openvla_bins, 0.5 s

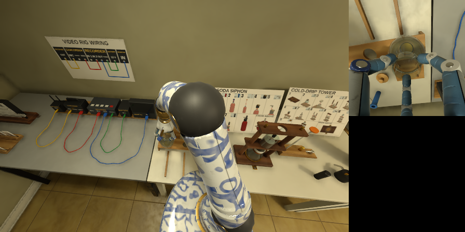R -44 108 738, 0 63 77, -71 -55 44, 46, tips 0 -31 146, 26 15 146, -28 15 146. Base. Camera 1601, 0 -64 -77

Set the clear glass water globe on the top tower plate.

128 109 106 128 128 128 55 128 128 128 128 128 128 128 128 128 128 128 128
